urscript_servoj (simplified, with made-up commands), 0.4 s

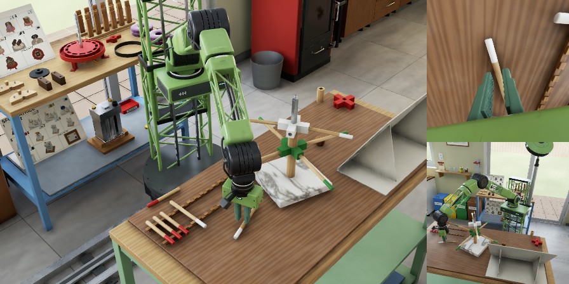R joints 12 56 67 0 57 40, 1048 -204 857, 0 0 -100, -78 -62 0, 18. Torso joints 588. Base. Camera 2073 -717 1972, -75 31 -58, 41 91 -4
servoj([0.2034, 0.9819, 1.1702, -0.0009, 0.9937, 0.6957])
rq_move(212)
set_torso([0.588])
set_base([0.000, 0.000, 0.0000])

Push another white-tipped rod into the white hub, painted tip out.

servoj([0.2024, 1.0045, 1.1821, -0.0008, 0.9592, 0.6968])
